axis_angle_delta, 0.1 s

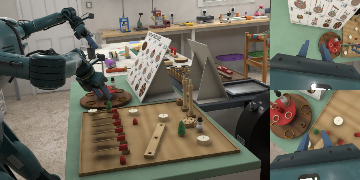R 442 -24 89, 41 40 -82, 70 -71 0, 40. L 430 379 225, 54 -24 -81, -13 -97 20, 38. Base. Camera 429 -1167 450, 12 95 -29, 99 -14 -8

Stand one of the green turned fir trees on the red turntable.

right position: 0.6 0.7 -1.2
left position: 0.0 0.0 0.0
base: 0.0 0.0 0.0
